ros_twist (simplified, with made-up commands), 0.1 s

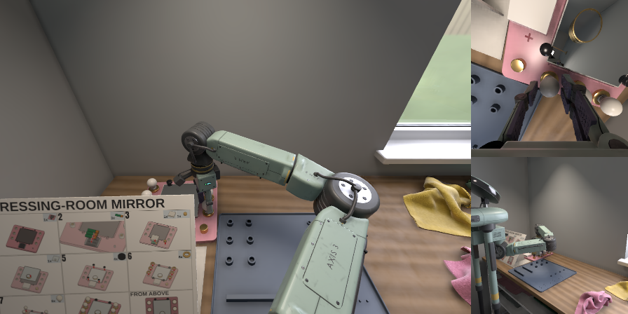R 678 93 66, 0 0 -100, 92 40 0, 42. Base. Camera 244 0 549, 83 0 -56, 0 -100 0

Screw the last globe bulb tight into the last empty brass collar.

twist: {linear: {x: 0.000, y: 0.000, z: 0.000}, angular: {x: 0.01, y: 0.01, z: 2.07}}
gripper: {position: 0.042}
cmd_vel: {linear: {x: 0.000, y: 0.000}, angular: {z: 0.00}}
